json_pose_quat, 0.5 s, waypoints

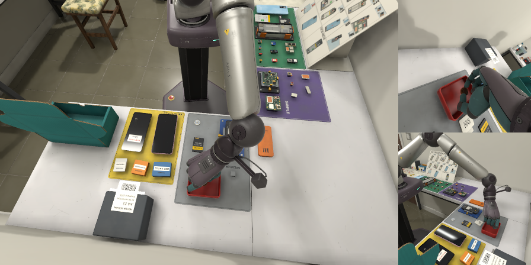R 703 -8 37, 0 0 -100, 41 -91 0, 8, tips 18 30 107, 18 62 108, 6 45 65, -10 43 57, -21 41 52. Base. Camera 827 -23 609, -46 2 -89, 7 100 -1
{"arm": {"position": [0.703, -0.008, 0.037], "rotation": [0.000, 0.978, 0.210, 0.001], "gripper": 0.008, "thumb": [0.018, 0.030, 0.107], "index": [0.018, 0.062, 0.108], "middle": [0.006, 0.045, 0.065], "ring": [-0.010, 0.043, 0.057], "little": [-0.021, 0.041, 0.052]}, "base": [0.000, 0.000, 0.000]}

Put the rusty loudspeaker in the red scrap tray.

{"arm": {"position": [0.703, -0.009, 0.014], "gripper": 0.004, "thumb": [0.017, 0.032, 0.105], "index": [0.019, 0.058, 0.106], "middle": [0.007, 0.045, 0.066], "ring": [-0.010, 0.042, 0.059], "little": [-0.021, 0.041, 0.053]}}
